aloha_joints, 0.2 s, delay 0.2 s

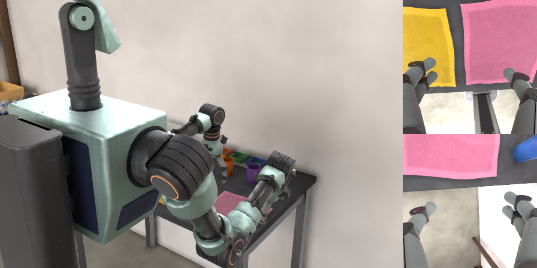R joints 24 -3 88 12 -90 1, 622 -162 93, 37 26 -89, 93 -1 38, 101, tips 0 -60 146, 12 58 147, -12 58 147. L joints 50 -16 54 -10 -104 92, 637 94 128, 0 0 -100, -12 -99 0, 101, tips 0 60 146, 12 -58 147, -12 -58 147. Torso joints 742. Base. Camera -453 -688 844, 74 56 -38, 60 -80 -1
[0.866, -0.272, 0.944, -0.179, -1.817, 1.613, 0.80, 0.000, 0.060, 0.146, 0.012, -0.058, 0.147, -0.012, -0.058, 0.147, 0.425, -0.044, 1.537, 0.217, -1.566, 0.010, 0.80, 0.000, -0.060, 0.146, 0.012, 0.058, 0.147, -0.012, 0.058, 0.147, 0.742, 0.000, 0.000, 0.000]

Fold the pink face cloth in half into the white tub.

[0.851, -0.265, 0.965, -0.172, -1.817, 1.385, 0.59, 0.000, 0.050, 0.146, 0.012, -0.040, 0.147, -0.012, -0.040, 0.147, 0.472, -0.090, 1.476, 0.140, -1.614, 0.027, 0.59, 0.000, -0.050, 0.146, 0.012, 0.040, 0.147, -0.012, 0.040, 0.147, 0.742, 0.000, 0.000, 0.000]
